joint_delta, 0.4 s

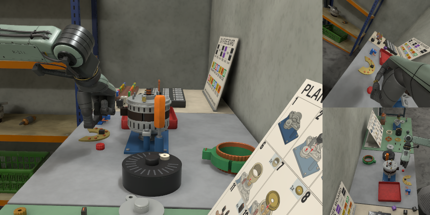R joints 44 5 84 40 -93 -94, 448 -166 65, 4 4 -100, 62 78 6, 0, tips 22 43 128, 24 68 131, 8 54 78, -13 51 70. Torso joints 817. Base. Camera 237 -950 323, 45 86 -25, 89 -46 2

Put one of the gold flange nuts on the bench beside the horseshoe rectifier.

R526474442495549425501t500503498i501497499m500500500r500500500
